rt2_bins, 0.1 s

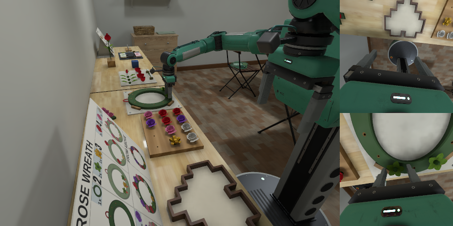R 497 -516 52, 1 0 -100, 6 -100 0, 57. L 409 198 326, 0 0 -100, 0 -100 0, 110. Camera 715 477 520, -19 -84 -51, -98 22 1

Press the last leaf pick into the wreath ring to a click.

0 128 129 130 128 128 128 122 128 128 128 128 128 128 0
